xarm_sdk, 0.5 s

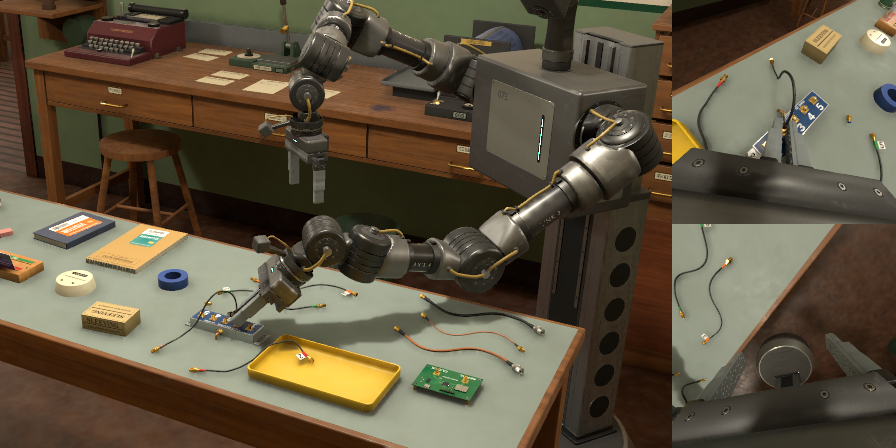R 576 -124 152, 0 0 -100, 0 -100 0, 110. L 831 143 38, 70 -23 -68, -32 -95 0, 7. Camera 1331 1506 849, -41 -82 -40, -90 45 2
right.set_servo_cartesian([576.2, -123.6, 151.7, -180.0, 0.0, 0.0])
right.set_gripper_position(850)
left.set_servo_cartesian([831.3, 142.7, 38.3, -179.6, -47.1, -18.8])
left.set_gripper_position(56)

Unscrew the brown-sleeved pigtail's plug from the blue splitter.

right.set_servo_cartesian([576.1, -123.1, 151.9, -180.0, 0.0, 0.0])
left.set_servo_cartesian([832.1, 140.2, 38.5, -181.1, -46.9, 29.0])
left.set_gripper_position(2)
